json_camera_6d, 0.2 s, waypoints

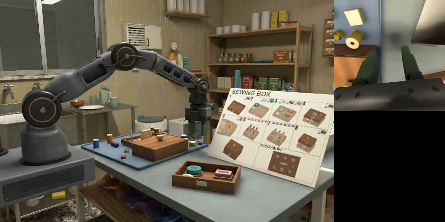R 131 86 1202, 2 99 16, 85 7 -52, 42. Base. Camera 381, -2 -99 -17
{"arm": {"position": [0.131, 0.086, 1.202], "rotation": [0.526, -0.146, 0.838, 0.850, 0.067, -0.522], "gripper": 0.042}, "base": [0.000, 0.000, 0.000]}

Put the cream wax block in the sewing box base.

{"arm": {"position": [0.122, 0.084, 1.253], "rotation": [0.552, -0.152, 0.820, 0.834, 0.075, -0.547], "gripper": 0.042}, "base": [0.000, 0.000, 0.000]}
